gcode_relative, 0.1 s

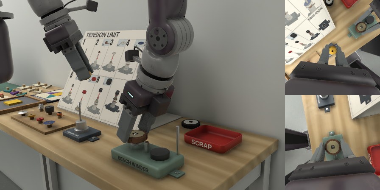R 373 -138 63, 1 47 -88, 100 -2 0, 50. L 374 29 173, 35 -18 -92, -73 -67 -16, 24. Base. Camera -20 -567 280, 68 69 -24, 70 -71 -4

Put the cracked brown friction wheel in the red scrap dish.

T1 G91 G1 X2.1 Y-0.9 Z11.8 A0.0 B0.1 C-1.5 S40.3
T2 G91 G1 X0.0 Y0.0 Z0.0 A0.0 B0.0 C0.0 S0.0
